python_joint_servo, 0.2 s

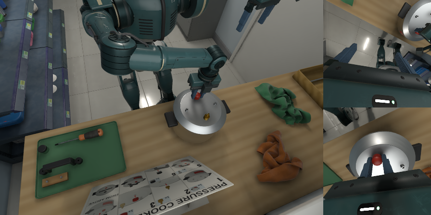R joints 105 9 -105 91 -75 78 -81, 425 27 988, 0 -1 -100, 34 94 -1, 27. L joints 151 56 -119 110 -53 102 -131, 353 267 1209, 0 0 -100, 0 -100 0, 110. Torso joints 409. Base. Camera 677 -347 1552, -41 31 -86, 51 86 7
right.servo_j([1.827, 0.151, -1.835, 1.595, -1.317, 1.353, -1.416])
right.gripper.move(0.027)
left.servo_j([2.630, 0.978, -2.079, 1.914, -0.921, 1.779, -2.284])
left.gripper.move(0.110)
torso.move(0.409)
base.move(0.000, 0.000, 0.000)

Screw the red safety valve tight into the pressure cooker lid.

right.servo_j([1.838, 0.151, -1.847, 1.599, -1.305, 1.343, -1.208])
right.gripper.move(0.000)
left.servo_j([2.631, 0.977, -2.079, 1.914, -0.920, 1.779, -2.284])
